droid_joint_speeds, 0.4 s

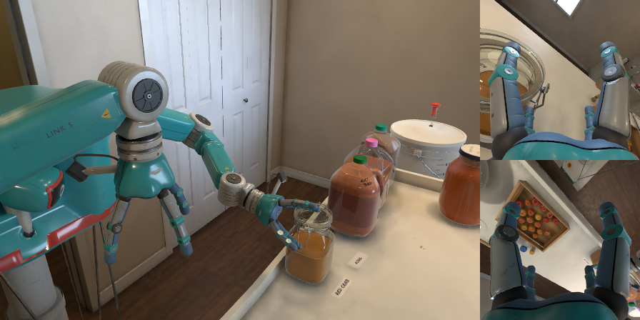R joints 102 16 -62 73 98 -103 -9, 416 51 392, 0 0 -100, 0 100 0, 126, tips 0 -73 123, 72 0 123, 0 72 123, -72 0 123. L joints -3 67 -24 118 -26 -40 -98, 489 451 195, 97 11 -22, 23 -13 96, 126, tips 0 73 123, 73 0 123, 0 -75 122, -73 0 123. Torso joints 638. Camera 789 -235 720, -53 73 -43, 81 58 0

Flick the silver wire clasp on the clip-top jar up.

[0.00, -0.01, 0.00, -0.03, 0.00, 0.00, -0.01, 0.00, 0.000, 0.000, 0.000, 0.000, 0.000, 0.000, 0.000, 0.000, 0.000, 0.000, 0.000, 0.000, -0.06, -0.05, 0.11, -0.05, 0.08, 0.17, 0.23, 0.05, 0.000, 0.000, 0.000, 0.000, 0.000, 0.000, 0.000, 0.007, 0.002, 0.000, 0.000, 0.000, 0.000]
